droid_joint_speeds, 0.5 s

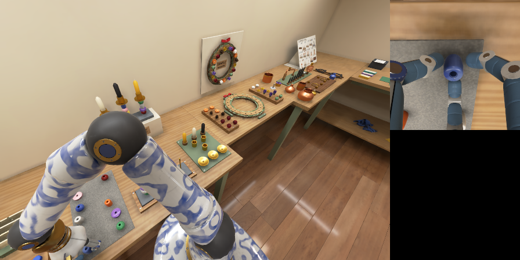R joints -22 32 40 113 -29 45 19, 305 344 28, 1 1 -100, 50 87 1, 31, tips 0 -24 147, 21 11 147, -21 12 146. Torso joints 434. Base. Camera 6 102 683, 58 -43 -69, -60 -80 0

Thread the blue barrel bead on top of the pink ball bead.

[0.00, 0.00, 0.00, 0.00, 0.00, 0.00, 0.00, 0.96, 0.000, 0.015, 0.000, -0.011, -0.005, 0.000, 0.011, -0.005, 0.000, 0.000, 0.000, 0.000, 0.000]
